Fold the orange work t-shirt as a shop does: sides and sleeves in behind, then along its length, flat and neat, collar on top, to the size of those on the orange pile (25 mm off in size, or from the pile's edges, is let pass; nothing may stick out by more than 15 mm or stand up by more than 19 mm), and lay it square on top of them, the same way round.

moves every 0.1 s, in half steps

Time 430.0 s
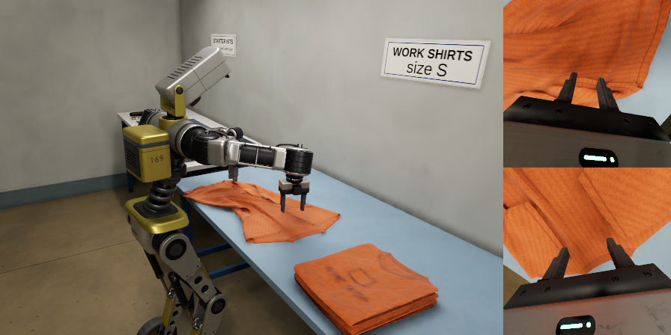C520 R544670576501600501597499524070e535594508 L481667651497600494454505589037e418622687

R523518448499472502500 L532504499501494494500
R517518461497472501500 L527506498501494494500
R513518472498474499500 L524508499
R508520484500482500500 L520512498499498497500
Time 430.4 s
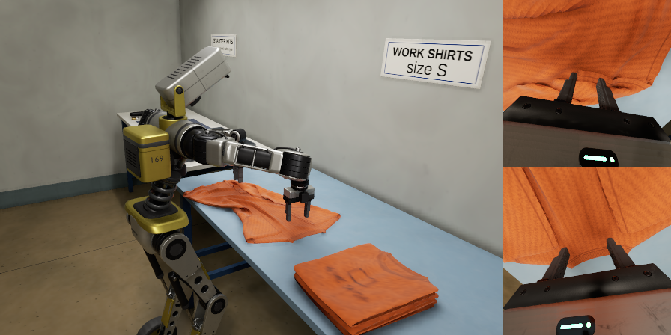C520 R547674568500600500590500543070e532595502 L487669650501600494452505588037e421623685

R504524493500490500500 L519516500499498497500
R504528498500492500500 L516520501499498497500
R502530497500492500500 L514520500499496497500
R501532498500492500500e505502510 L513522499
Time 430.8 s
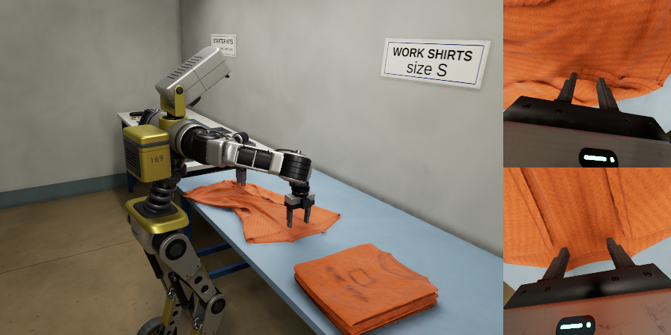C520 R548680567500600500587500549070e532597502 L490673650503600494450507586037e423624684

R501532498500494500500 L513522499e507502497
R502518501 L507514500500498500500
R498506499500498500500
L500502500
